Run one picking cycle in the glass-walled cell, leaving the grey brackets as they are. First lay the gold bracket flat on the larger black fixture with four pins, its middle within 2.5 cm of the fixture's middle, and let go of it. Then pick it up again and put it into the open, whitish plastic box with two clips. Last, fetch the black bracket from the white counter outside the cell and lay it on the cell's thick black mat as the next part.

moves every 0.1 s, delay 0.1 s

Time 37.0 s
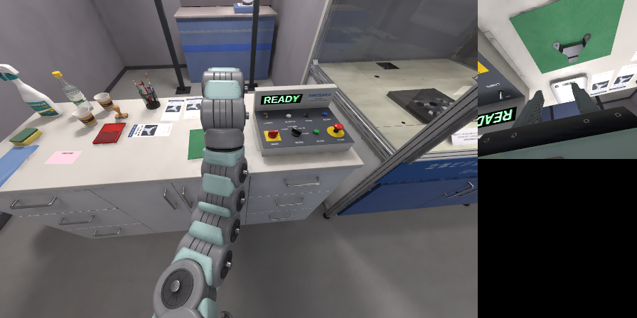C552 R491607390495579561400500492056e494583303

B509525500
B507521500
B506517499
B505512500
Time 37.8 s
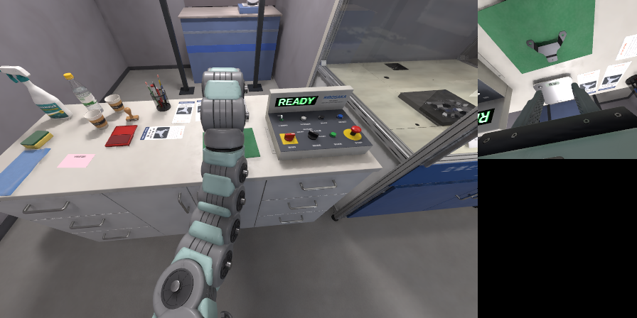C552 R491607390495579561400500492056e496583303

hold
hold
R500513507
R499528514
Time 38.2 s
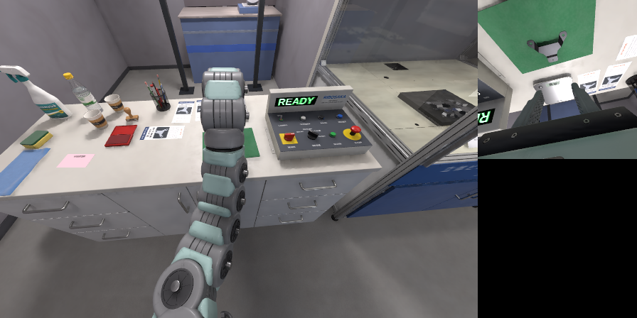C552 R491609391495579561400500492056e496584303

R499539517
R499546518501499500500
R499551516
R500550513
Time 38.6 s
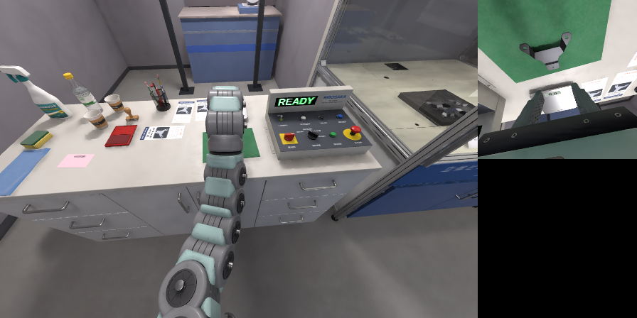C552 R490628398494579560400500491056e496595305

R500542508
R500536504
R501524502
R500513501
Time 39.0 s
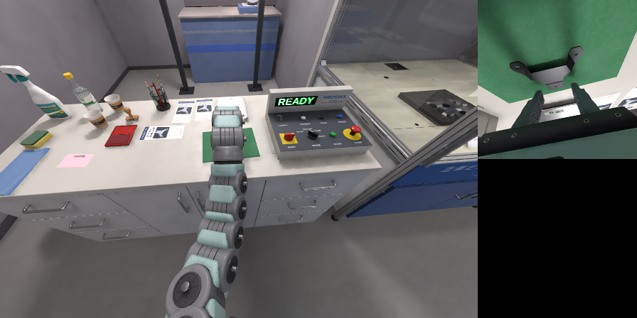C552 R490642401494579561400500491056e497605305

R500506500
hold
hold
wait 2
R501500500500500500460
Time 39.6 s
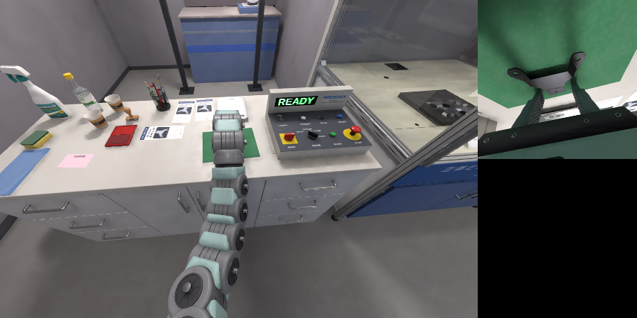C552 R490644401494579561400500491056e498607304

R501500500500500500460
R500500500500500500460
hold
R500500500500500500460
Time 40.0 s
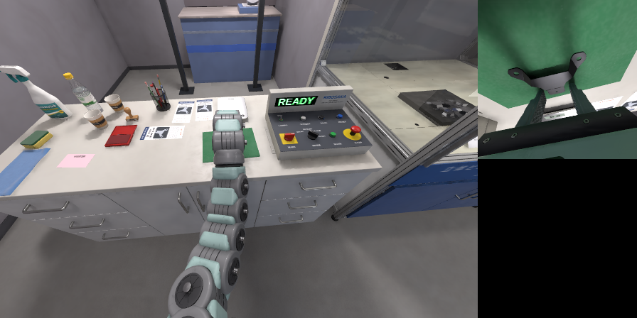C552 R490644401494579561400500491039e498606304

R501500500500500500461
hold
hold
R500498500
R500485499
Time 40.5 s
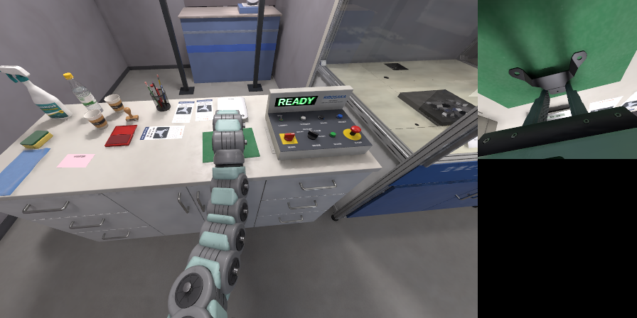C552 R490644401494579561400500491033e498606304

R500470497
R500457493e494470501
R500449490
R499447486
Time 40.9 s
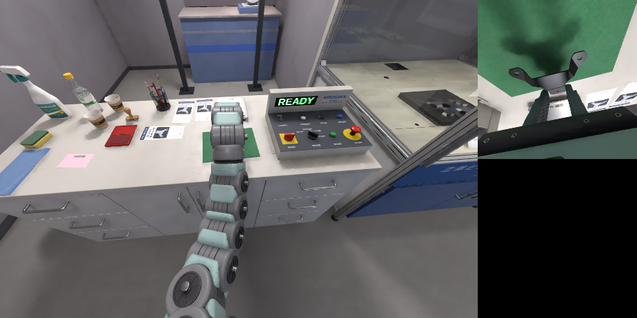C552 R491630398494578562400500491033e497596304

R501450483
R501456482499501500500
R501464485
R500479491
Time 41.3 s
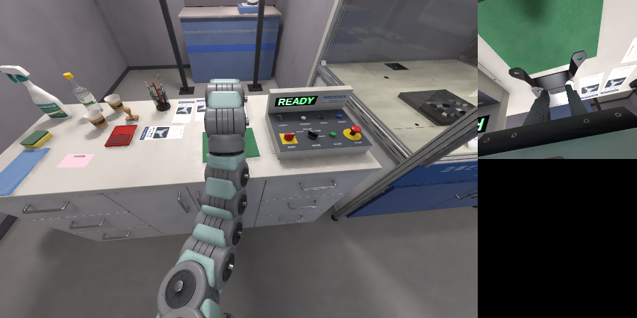C552 R491610391495578562400500492033e497585303

hold
hold
R499499500
hold
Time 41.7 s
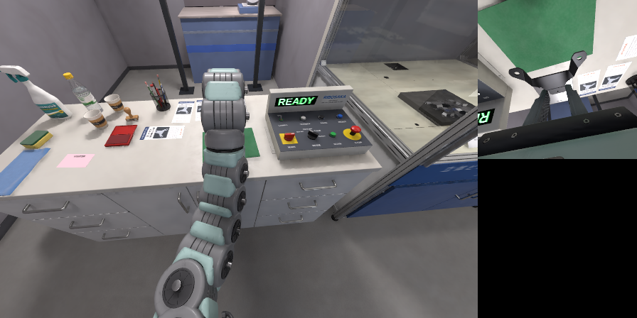C552 R491607390495579561400500492033e496584303

B499498500
B498494500
B496489500
B495485500
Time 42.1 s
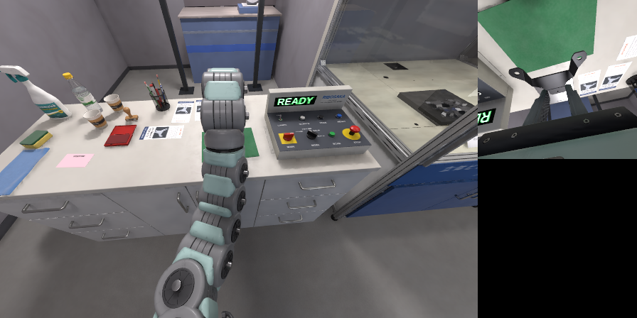C552 R491607390495579561400500492033e496584303

B493481500
B492477500
B491473500
B489470500
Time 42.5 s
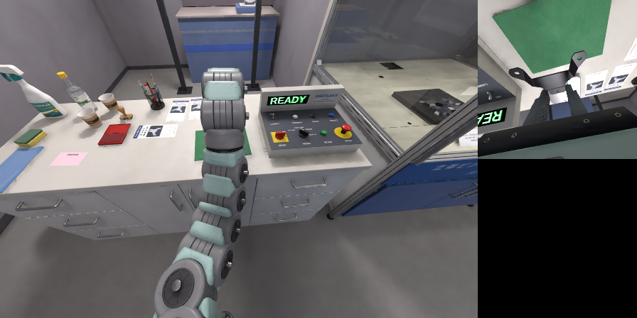C552 R491607390495579561400500492033e496584303

B487466500
B486462501
B486459501
B484456500
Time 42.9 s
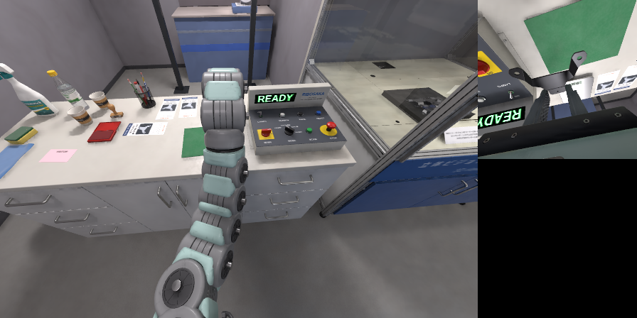C552 R491607390495579561400500492033e496584303

R500500500 B483453500
B482449500
B481446500
B480444500
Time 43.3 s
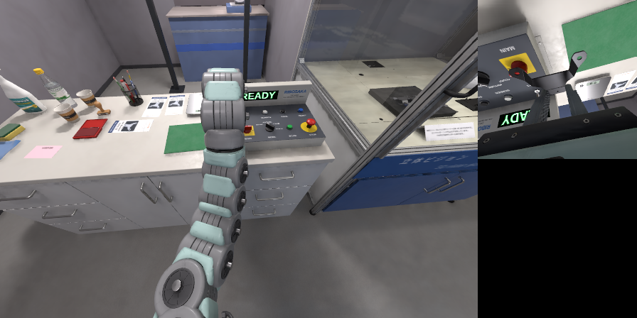C552 R491607390495579561400500492033e496584303

B479442501
B478440501
B478438500
B477436500
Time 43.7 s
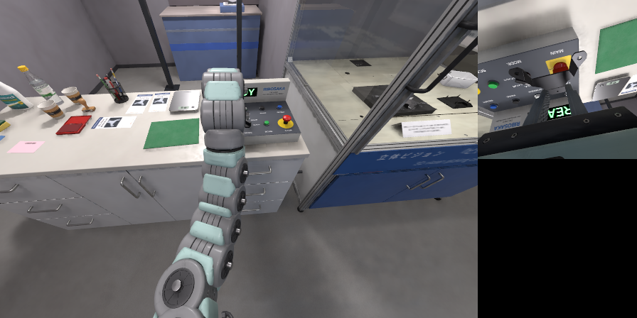C552 R491607390495579561400500492033e496584303

B477435500
B476434500
B476433501
B476432501
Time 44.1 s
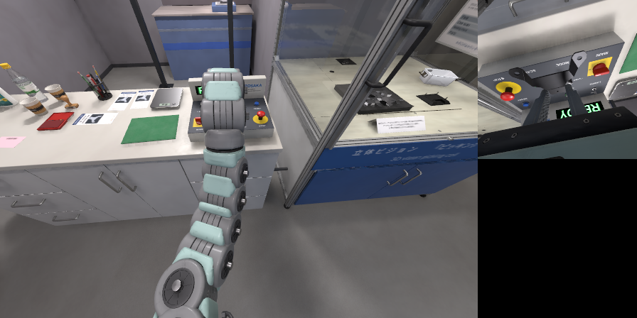C552 R491607390495579561400500492033e496584303

B476432500
B475432500
B475432501
B476432501
